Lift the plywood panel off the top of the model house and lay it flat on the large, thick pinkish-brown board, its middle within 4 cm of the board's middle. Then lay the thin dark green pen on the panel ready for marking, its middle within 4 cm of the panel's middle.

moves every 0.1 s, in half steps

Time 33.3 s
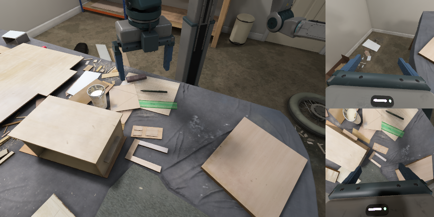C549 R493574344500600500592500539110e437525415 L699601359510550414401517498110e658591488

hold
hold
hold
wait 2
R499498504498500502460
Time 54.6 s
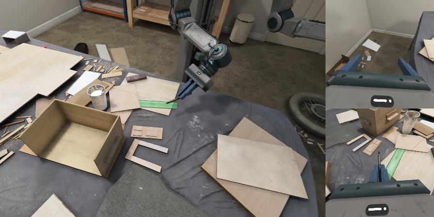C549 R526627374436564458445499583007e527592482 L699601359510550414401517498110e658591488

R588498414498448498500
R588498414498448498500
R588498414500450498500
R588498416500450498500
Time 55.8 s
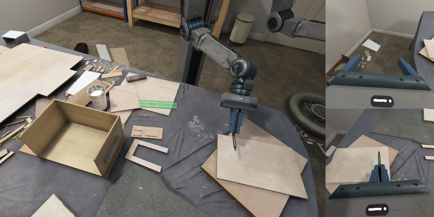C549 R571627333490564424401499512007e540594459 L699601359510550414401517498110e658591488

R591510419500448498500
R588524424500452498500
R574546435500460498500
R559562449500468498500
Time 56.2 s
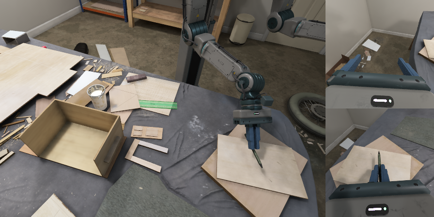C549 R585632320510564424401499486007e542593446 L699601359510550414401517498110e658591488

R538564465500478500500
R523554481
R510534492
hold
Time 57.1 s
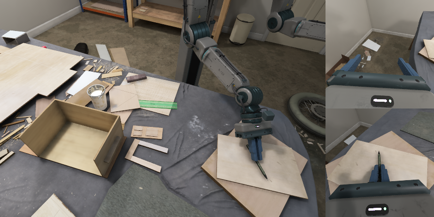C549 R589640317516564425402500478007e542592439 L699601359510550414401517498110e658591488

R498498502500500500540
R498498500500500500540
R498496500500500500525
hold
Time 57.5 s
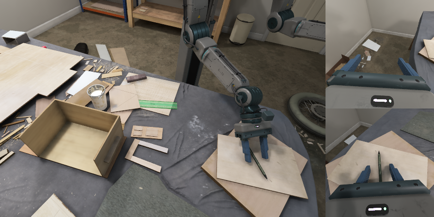C549 R589640317517564425402500478060e542592439 L699601359510550414401517498110e658591488

hold
hold
R498494502
R498474509
R495448517
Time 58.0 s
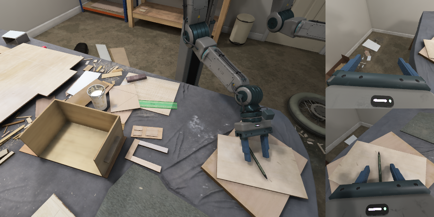C549 R589639317517564425402500478060e542592440 L699601359510550414401517498110e658591488

R492418539500502502500
R488400560
R485396575
R484398577
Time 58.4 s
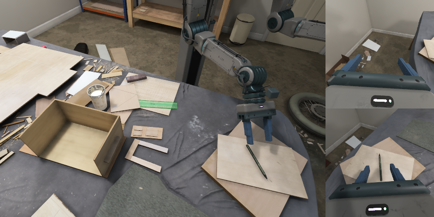C549 R587623326515564425402499479060e542593449 L699601359510550414401517498110e658591488

R484412571
R485428556
R489454537
hold
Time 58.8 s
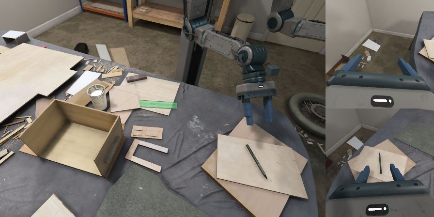C549 R585613335515564425402499479060e544593459 L699601359510550414401517498110e658591488

hold
hold
hold
hold
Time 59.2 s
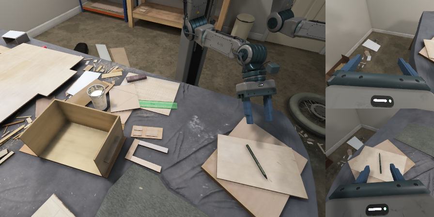C549 R585612335515564425402499479060e544593459 L699601359510550414401517498110e658591488

hold
hold
hold
hold
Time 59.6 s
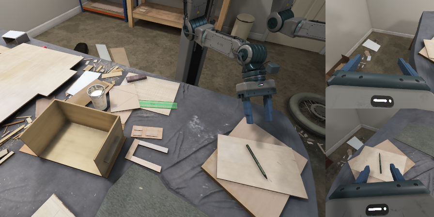C549 R585612336515564425402499479060e544593460 L699601359510550414401517498110e658591488

hold
hold
hold
hold
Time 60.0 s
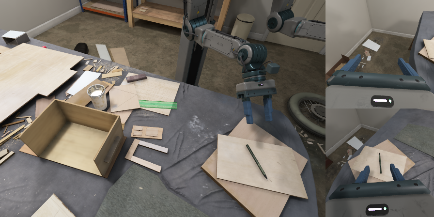C549 R585612336515564425402499479060e544593460 L699601359510550414401517498110e658591488

done
